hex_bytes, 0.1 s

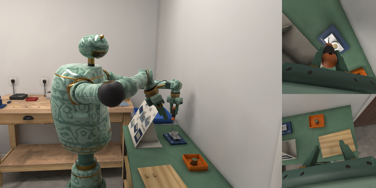R 121 333 1057, 47 88 11, 23 0 -97, 59. L 264 488 1619, 0 100 -1, 77 0 -63, 32. Base. Camera 686, 1 21 98, 100 -4 0

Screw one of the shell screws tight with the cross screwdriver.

80080080080080080077B800800800800800800FFD800800800
